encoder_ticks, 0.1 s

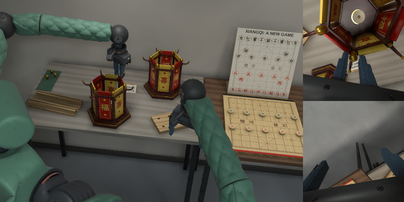R joints 150 79 -121 128 -65 106 -131, 498 -434 299, 0 0 -100, 0 100 0, 110. L joints 117 30 -109 94 113 -84 52, 800 69 214, 0 0 -100, 13 99 0, 22. Torso joints 463. Base. Camera -432 -790 1256, 68 37 -63, 51 -86 4
3759,2947,669,3499,1313,3256,558,110,3384,2388,807,3122,3334,1094,2636,22,463,0,0,2048

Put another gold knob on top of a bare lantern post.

3759,2947,669,3499,1313,3256,558,110,3384,2388,807,3121,3334,1094,2636,31,463,0,0,2048
